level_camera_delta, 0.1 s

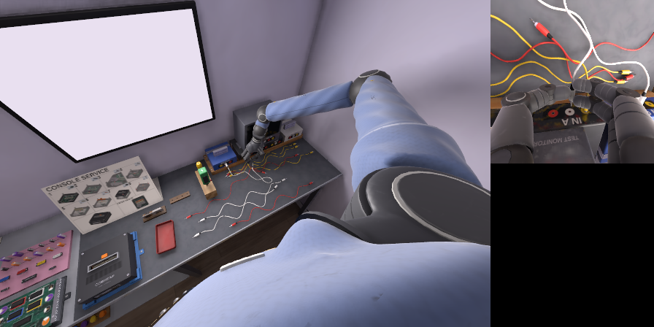R 35 856 702, -18 98 -3, -87 -17 -45, 2, tips 0 -14 159, 15 10 160, -15 12 160. Base. Head -29 52. Camera 927, 0 79 62, 100 0 0

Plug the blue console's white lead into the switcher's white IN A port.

R499500503502500500498t500517488i500487491m500485491 B500500500
